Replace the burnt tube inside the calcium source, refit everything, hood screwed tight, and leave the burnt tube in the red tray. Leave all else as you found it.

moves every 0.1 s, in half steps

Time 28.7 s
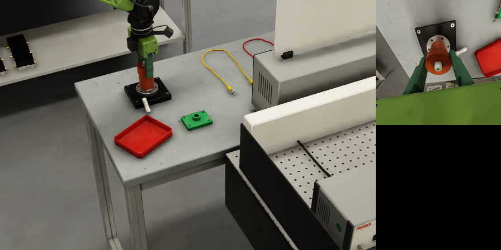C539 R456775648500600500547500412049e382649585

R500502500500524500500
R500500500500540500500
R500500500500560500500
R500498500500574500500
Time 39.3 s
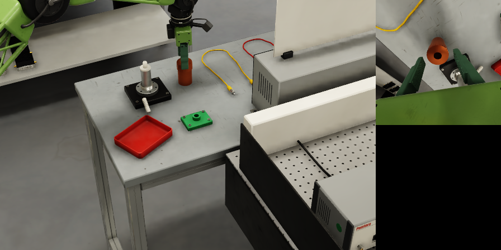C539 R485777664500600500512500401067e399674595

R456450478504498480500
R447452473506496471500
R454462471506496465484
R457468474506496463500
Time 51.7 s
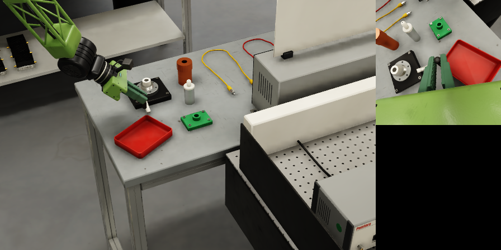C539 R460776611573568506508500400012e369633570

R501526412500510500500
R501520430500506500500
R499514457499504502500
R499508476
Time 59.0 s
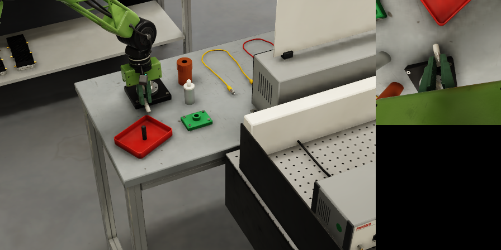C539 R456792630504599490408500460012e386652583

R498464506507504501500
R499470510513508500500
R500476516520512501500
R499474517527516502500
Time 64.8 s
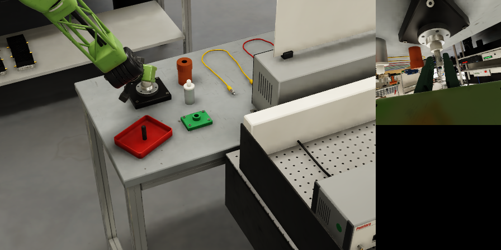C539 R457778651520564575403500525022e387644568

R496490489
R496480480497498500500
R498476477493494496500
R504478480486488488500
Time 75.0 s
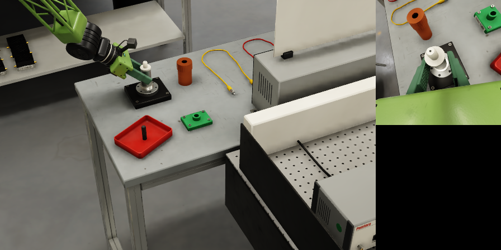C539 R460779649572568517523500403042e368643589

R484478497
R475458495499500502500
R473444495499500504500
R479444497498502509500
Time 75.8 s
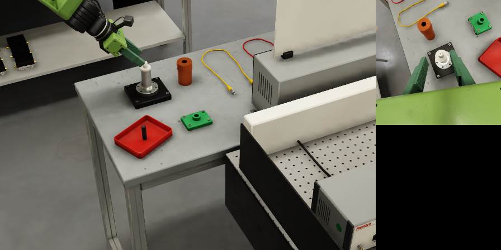C539 R455762649564575514521500402050e359633581

R517480511497502516500
R518482510497502516520
R521484513497502516500
R525488514497502516500
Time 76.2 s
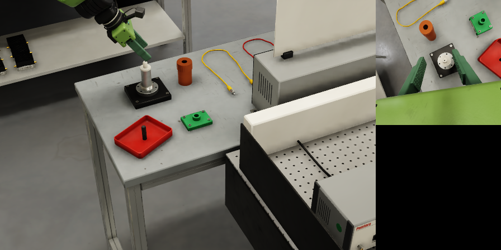C539 R459758651555583512520501402061e361633580

R530490515497502519500
R533490517496502523500
R542492522495504527500
R552498528494504532500
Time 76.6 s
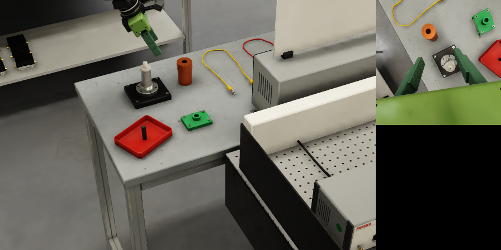C539 R466756655541591508517501401070e368639582

R561510531493504536500
R561518531494504537500
R556530530496504536500
R552540526494504535500
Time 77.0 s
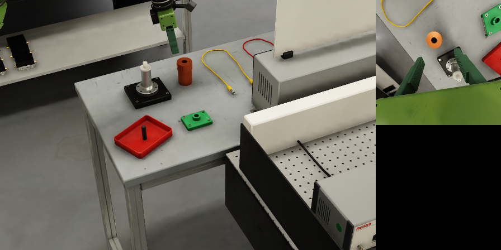C539 R480760662513599503514501401070e386656589

R541554519495504527500
R530564515496502517500
R518552507498502509500
R507536504499500504500
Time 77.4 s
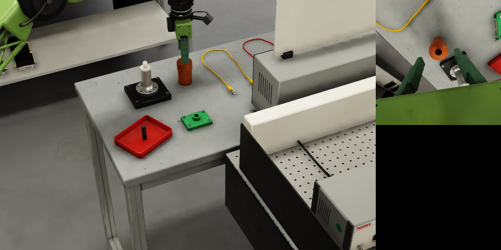C539 R486772665500600500512500401070e399673595

R500518500
R500508500
hold
R500502500
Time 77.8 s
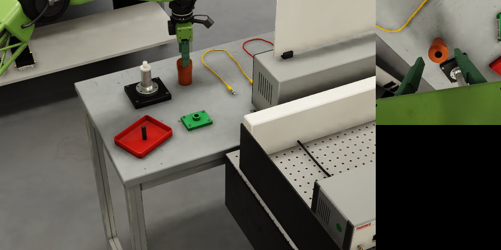C539 R486774665500600500512500401070e400675596

hold
hold
hold
R500516500
R500532500
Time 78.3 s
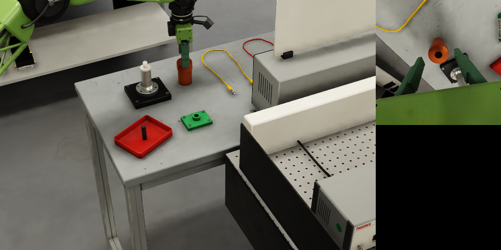C539 R486776665500600500512500401070e400675596

R500544500
R500542500500502500500
R500532500
R500522500
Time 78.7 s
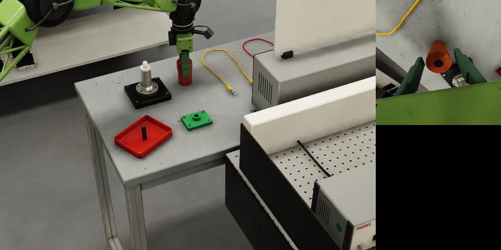C539 R486784665500600500511500401070e402678597

R500510500
R500506500
hold
R500500500500500500469
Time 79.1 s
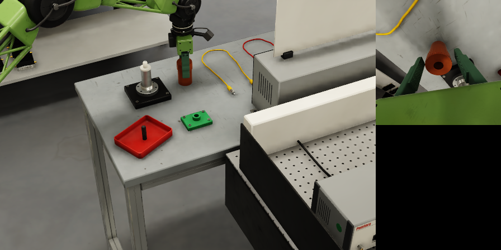C539 R486785665500600500511500401070e402679597

hold
R500500500
hold
hold
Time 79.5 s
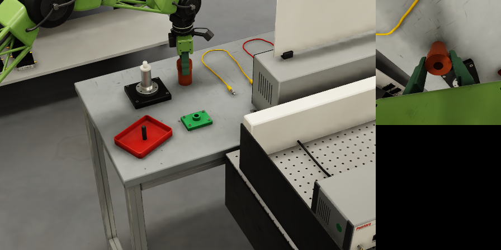C539 R486785665500600500511500401050e402679597

hold
hold
hold
R498482499
R497462497500498500500
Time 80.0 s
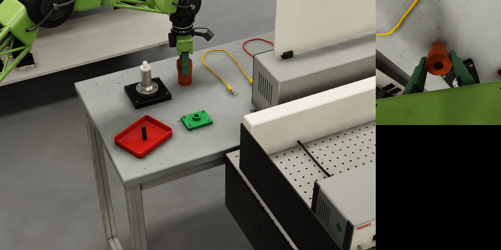C539 R486785665500600500511500401049e402679597

R488434492500492500500
R476416488500486500500
R463408479500480500500
R451410471500476500500
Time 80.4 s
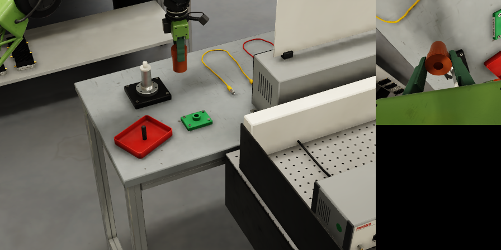C539 R481768662500600500521500402049e396668593

R440418465500472500500
R433424461500472500500
R428434458499474502500
R428450458499476502500
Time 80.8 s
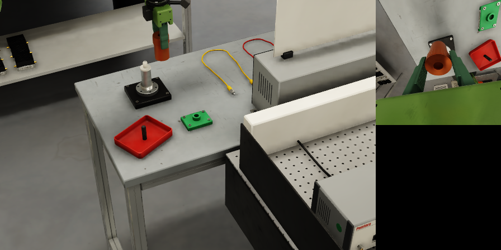C539 R469754655501600500538500407049e383650584

R439472464499484502500
R452492473500492500500
R473520485
R487540491
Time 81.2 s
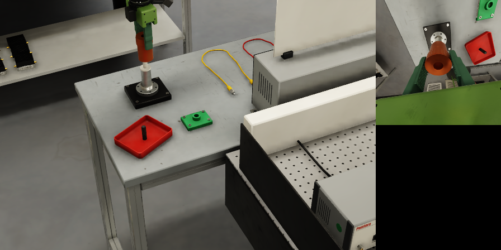C539 R457751648501600500547500412049e375642580

R497558497
R500566500
R500562500
R500554500
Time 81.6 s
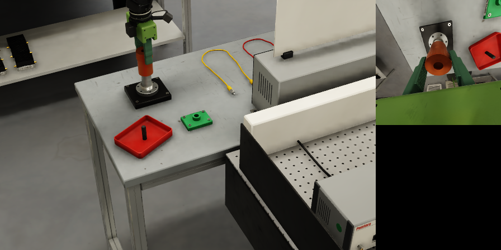C539 R456764648500600500547500412049e379646582

R500536500
R500522500
R500510500
R500504500
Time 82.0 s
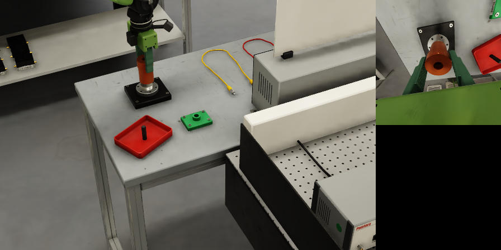C539 R456770648500600500547500412049e380648584

hold
hold
R498510499502498501500
R498520499
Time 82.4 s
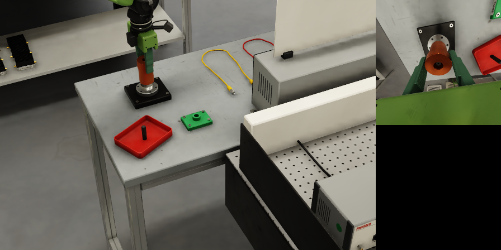C539 R456771648500600500548500412049e381648584

R500522500
R500516500
R500508500
R500504500
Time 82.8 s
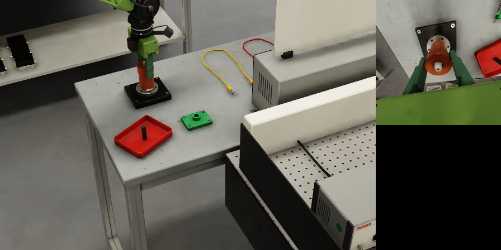C539 R456775648500600500548500412049e382650585

hold
hold
R500502500500510500500
R500502500500522500500
R500502500500540500500
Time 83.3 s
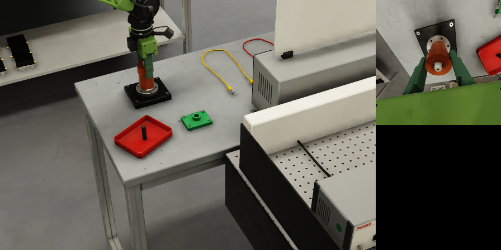C539 R456775648500600500541500409049e382650585

R500502500500554500500
R500502500500568500500
R500502500499578502500
R500502500499582502500
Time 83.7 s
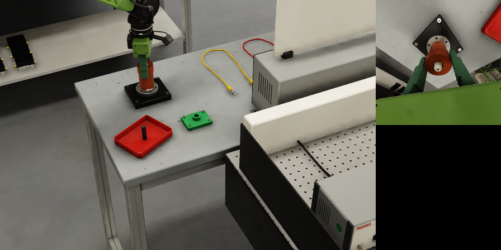C539 R456775648500600500495500400049e382650585

R500502500499582502500
R500502500499580502500
R500502500499580502500
R498502499499580502500
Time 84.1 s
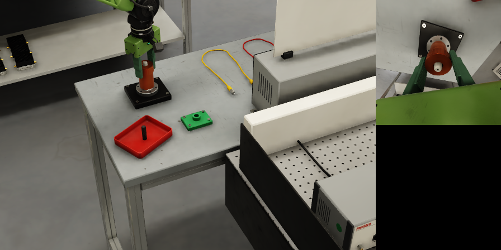C539 R456775648500600500440500420049e382649585

R498502499499582502500
R498502499499582502500
R498502499499580502500
R498502499499580502500
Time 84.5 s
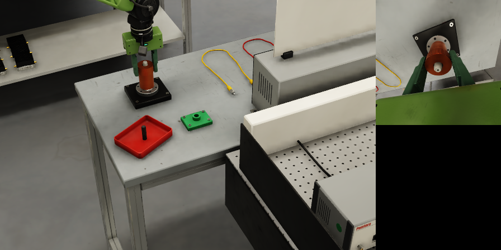C539 R456775648500600500403500475049e382649585

R498502499500582503500
R498502499500582503500
R498502499500580503500
R498502499500580503500
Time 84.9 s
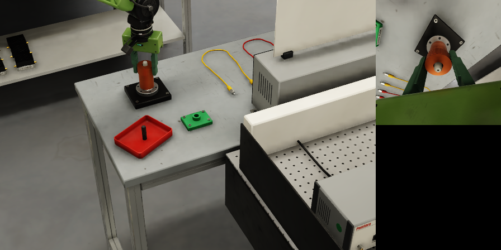C539 R456775648500600500404500527049e382650585

R498502499500582503500
R498502499502582501500
R498502499502580501500
R498502499502580501500
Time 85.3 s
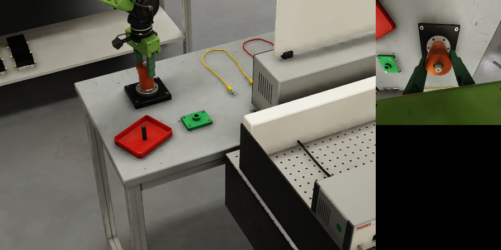C539 R456775648500600500442500581049e382650585

R500502500502582501500
R500502500502582501500
R500502500502580501500
R500502500502580501500
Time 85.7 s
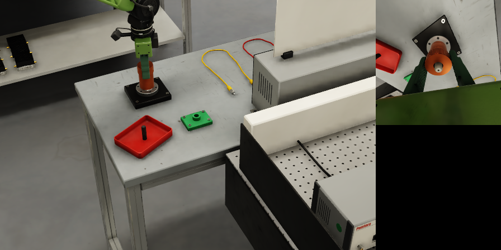C539 R456775648500600500498500600049e382650585

R500502500502582501500
R500502500502582501500
R500502500502580501500
R500502500502580501500
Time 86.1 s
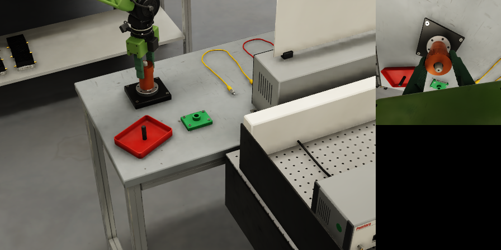C539 R456775648500600500555500584049e382650585

R500502500500582500500
R500502500500582500500
R500502500500582500500
R500502500500580500500
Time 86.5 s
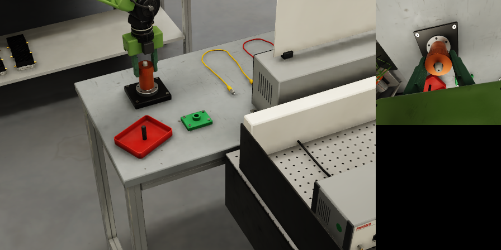C539 R456775648500600500593501538049e382650585

R500502500500580500500
R500502500500580500500
R500502500500582500500
R500502500500582500500
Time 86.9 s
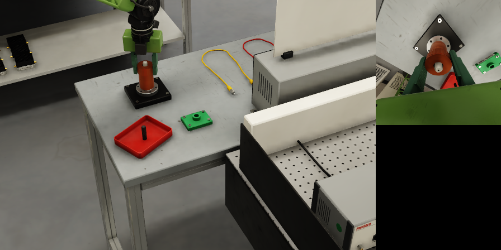C539 R456775648499600500598500479049e382650585

R500502500500578500500
R500502500500564500500
R500502500500548500500
R500502500500526500500
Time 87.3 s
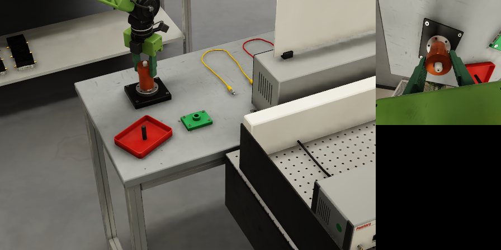C539 R456776648500600500580500440049e382650585

hold
hold
R500498500500500500500
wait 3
R500500500500496500510
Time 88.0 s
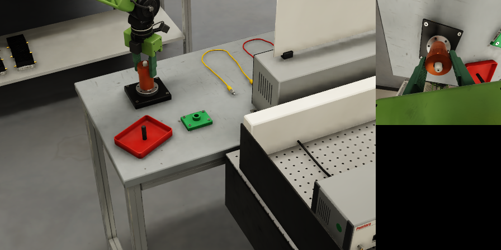C539 R456776648500600500579500439049e382650585

R500504500500488500500
R500504500500474500500
R500502500500460500500
R500500500500442500500
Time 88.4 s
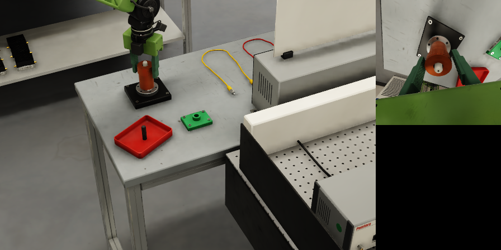C539 R456776648500600500589500454060e382650585

R500500500500428500500
R500500500500422500500
R500498500500422500500
R500500500500420500500
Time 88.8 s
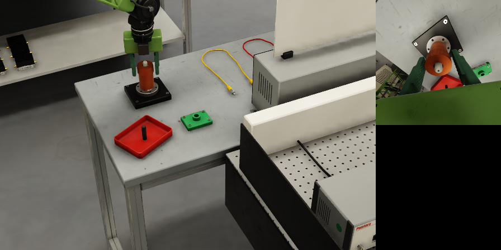C539 R456776648500600500600500507060e382650585

R500500500500420500500
R500500500500420500500
R500500500500422500500
R500500500500422500500
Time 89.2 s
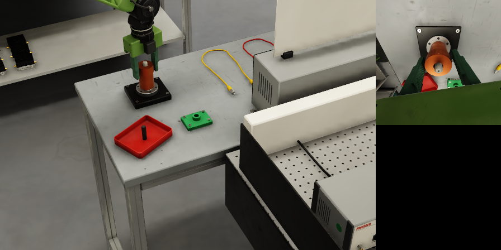C539 R456776648500600500574500567060e382650585

R500500500502420501500
R500498500502420501500
R500500500500422500500
R500500500500422500500
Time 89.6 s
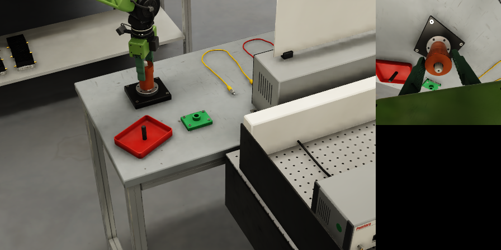C539 R456776648500600500525500597060e382650585

R500500500500420500500
R500498500500420500500
R498498499500420500500
R500500500500422500500
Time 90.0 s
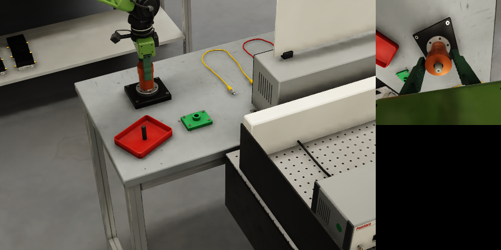C539 R456776648500600500473500596060e382650585

R500500500500422500500
R500500500500420500500
R500500500500420500500
R500500500500422500500
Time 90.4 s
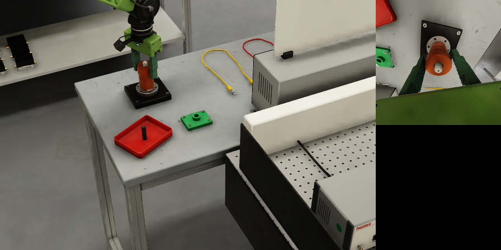C539 R456776648500600500420500560060e382650585

R500500500500422500500
R500498500502420501500
R500500500502420501500
R500500500500420500500
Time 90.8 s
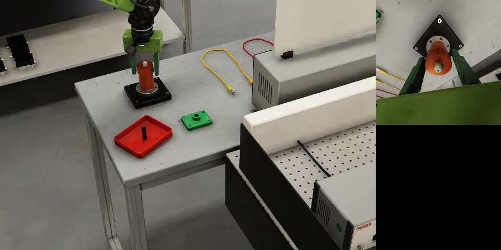C539 R456775648499600500400499506060e382650585

R500500500500422500500
R500498500500422500500
R500500500501424498500
R500500500501436498500
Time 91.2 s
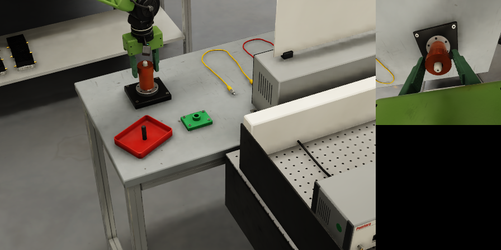C539 R456775648500600500413500451060e382650585

R500500500500454500480
hold
R500500500500500500500
R500500500500522500500
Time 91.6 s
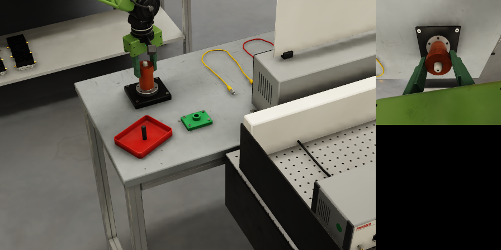C539 R456775648500600500419500442049e382650585

R500500500500542500500
R500500500500560500500
R500500500500572500500
R500500500500578500500
